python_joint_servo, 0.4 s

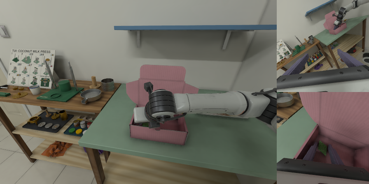R joints 90 44 -88 121 -128 90 86, 531 -180 29, 62 -10 -78, -17 -99 0, 48. L joints -32 43 75 123 124 -85 122, 318 375 154, 66 -68 -33, -76 -59 -28, 128. Torso joints 197. Base. Head -17 28. Camera 157 -27 395, 84 -26 -47, -29 -96 0
right.servo_j([1.562, 0.767, -1.528, 2.118, -2.231, 1.563, 1.510])
right.gripper.move(0.048)
left.servo_j([-0.564, 0.755, 1.304, 2.151, 2.172, -1.485, 2.131])
left.gripper.move(0.128)
torso.move(0.197)
base.move(0.000, 0.000, 0.000)
head.move(-0.296, 0.488)

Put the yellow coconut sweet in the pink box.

right.servo_j([1.673, 0.791, -1.420, 2.113, -2.052, 1.698, 1.484])
left.servo_j([-0.564, 0.756, 1.305, 2.152, 2.172, -1.485, 2.133])
